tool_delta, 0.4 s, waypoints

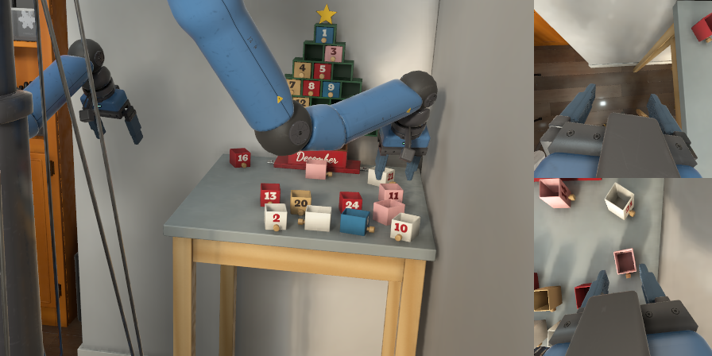R 290 418 1420, -4 88 47, 100 0 7, 56. L -336 396 1578, 19 87 46, 92 0 -39, 94. Base. Camera 1259, 1 30 95, 100 -4 0

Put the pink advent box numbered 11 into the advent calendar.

R488505505500500500500 L500500500 B500500500
